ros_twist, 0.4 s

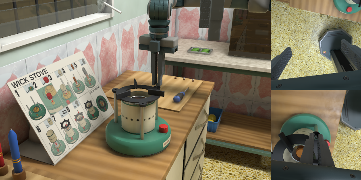R 546 -52 1060, 0 0 -100, -93 37 -1, 10. L 435 274 1318, 0 0 -100, 0 -100 0, 128. Base. Camera 563 993 1455, 6 -92 -38, -100 -6 0

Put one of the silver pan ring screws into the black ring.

right_twist: {linear: {x: 0.001, y: 0.000, z: -0.011}, angular: {x: 0.00, y: 0.00, z: 0.00}}
right_gripper: {position: 0.007}
left_twist: {linear: {x: 0.000, y: 0.000, z: 0.000}, angular: {x: 0.00, y: 0.00, z: 0.00}}
left_gripper: {position: 0.128}
cmd_vel: {linear: {x: 0.000, y: 0.000}, angular: {z: 0.000}}
